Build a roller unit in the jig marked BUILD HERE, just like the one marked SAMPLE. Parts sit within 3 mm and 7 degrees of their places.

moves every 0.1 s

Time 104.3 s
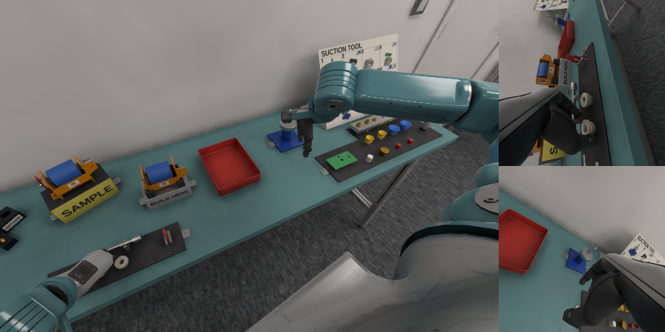C548 R534600362505599489498511599033t515513625i515578625m506543574e601547316 L408639293455587521459500409013t515473624i515434625m506456572e386585198 E467548

R483503489502494498500t500504500i500497500 L500492500t501487497i502512497m500500497e496494502
R472505483503490498500t500501500 L499487501500498497500m500500497
R463506477505487497500t500505499i500494499m500500499 L499481503499497494500m500500497
R457507473506484496500t500502500i500499500m500500501 L499477507499495491500
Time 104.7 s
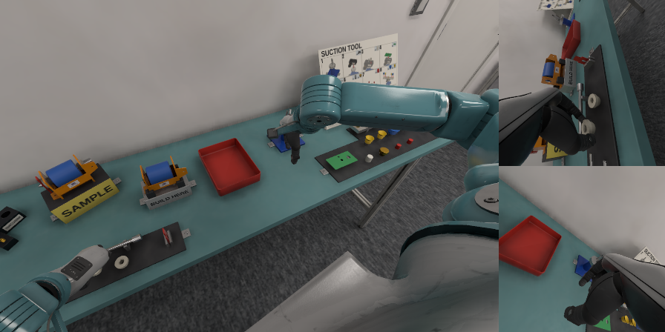C547 R529602357509599494486507599028t515516625i515575625m506543574e599554322 L413636292456588519462501407013t515473624i516434625m506456569e391583197 E467548

R454508471506483496500t500503500i500498500m500500501 L498476509499493487500m500500497
R453508471505483496500t500500501i500503500 L499478511499492485500
R452508471505483496500i500502500 L500482513499492484500m500500497
R453508471506483496500t500499500e453522512 L502487516499492483500
